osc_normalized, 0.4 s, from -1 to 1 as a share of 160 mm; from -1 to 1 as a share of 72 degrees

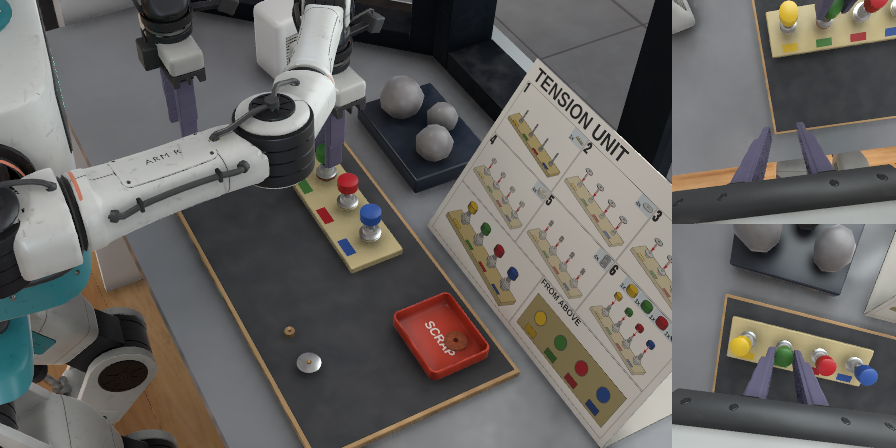R 499 82 82, -1 0 -100, 24 -97 -1, 29. L 304 160 124, 0 0 -100, 14 -99 0, 42. Base. Camera 164 -927 1066, 22 64 -73, 95 -32 1

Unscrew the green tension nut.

[0.000, -0.002, 0.001, 0.003, -0.005, 0.447, 0.03, 0.000, 0.000, 0.000, 0.000, 0.000, 0.000, 0.34, 0.000, 0.000, 0.000]
